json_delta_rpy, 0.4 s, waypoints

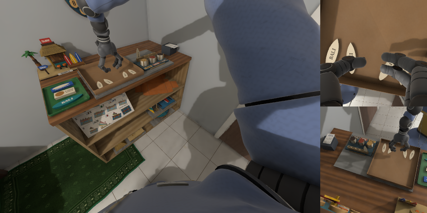R 869 139 85, 15 8 -98, 65 -76 4, 31, tips 0 -27 159, 15 26 161, -15 26 160. Base. Camera 133 -20 456, 65 -15 -74, -23 -97 0

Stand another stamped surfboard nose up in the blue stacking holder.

{"arm": {"position": {"x": -42.9, "y": 52.6, "z": -26.2}, "rotation": {"roll": -4.7, "pitch": 8.4, "yaw": 1.4}, "thumb": {"thumb_x": 0.0, "thumb_y": 0.0, "thumb_z": -0.1}, "index": {"index_x": 0.0, "index_y": 0.1, "index_z": -0.1}, "middle": {"middle_x": 0.0, "middle_y": 0.1, "middle_z": -0.1}}, "base": {"forward": 0.0, "left": 0.1, "turn_left": 0.0}}
